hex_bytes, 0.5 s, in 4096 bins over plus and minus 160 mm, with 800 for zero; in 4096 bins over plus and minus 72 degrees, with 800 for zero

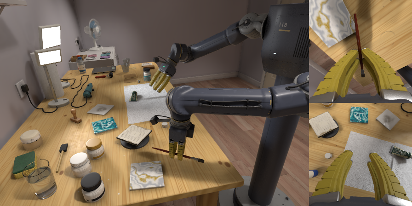R -22 391 970, -60 77 -22, -35 0 94, 45. L 56 486 532, -6 99 10, 31 -7 95, 6. Camera 543, -3 45 89, 100 6 0

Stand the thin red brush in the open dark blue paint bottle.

8008008008008008009A4892BB24E1638967982FF5
